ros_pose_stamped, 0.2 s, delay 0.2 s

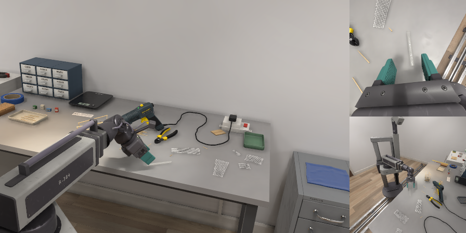R 542 190 45, 65 -20 -73, -29 -96 0, 60. Base. Camera -108 -730 694, 59 70 -39, 78 -62 7
pose: {position: {x: 0.5421, y: 0.1899, z: 0.0453}, orientation: {x: 0.920, y: -0.138, z: 0.361, w: 0.055}}
gripper: {position: 0.0600}
base: {forward: 0.0000, left: 0.0000, turn_left: 0.000}

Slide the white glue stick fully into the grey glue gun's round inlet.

pose: {position: {x: 0.5476, y: 0.1838, z: 0.0383}, orientation: {x: 0.930, y: -0.143, z: 0.334, w: 0.055}}
gripper: {position: 0.0306}
base: {forward: -0.0001, left: 0.0001, turn_left: 0.000}
